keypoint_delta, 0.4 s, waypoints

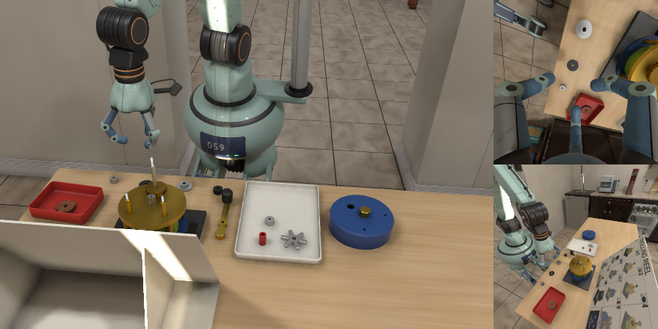R -234 530 860, 0 100 0, -27 0 -96, 56, tips 0 -44 145, 28 16 134, -27 16 134. Base. Camera 661, 0 57 82, 100 0 0

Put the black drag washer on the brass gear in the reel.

R497571508500501484502501517t500511495i493497496m507496497 B499500500
